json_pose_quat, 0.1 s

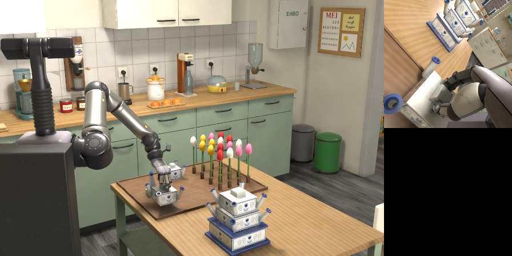R 303 -373 101, 0 0 -100, -87 -50 0, 24, tips 13 18 104, 20 55 105, 6 55 105, -9 34 51. Base. Camera -1342 -463 833, 96 -1 -28, -2 -100 -1
{"arm": {"position": [0.303, -0.373, 0.101], "rotation": [0.001, -0.865, 0.502, 0.001], "gripper": 0.024, "thumb": [0.013, 0.018, 0.104], "index": [0.020, 0.055, 0.105], "middle": [0.006, 0.055, 0.105], "ring": [-0.009, 0.034, 0.051]}, "base": [0.000, 0.000, 0.000]}

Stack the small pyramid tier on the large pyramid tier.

{"arm": {"position": [0.276, -0.426, 0.136], "gripper": 0.009, "thumb": [0.015, 0.040, 0.098], "index": [0.018, 0.044, 0.102], "middle": [0.005, 0.044, 0.101], "ring": [-0.009, 0.034, 0.050]}}
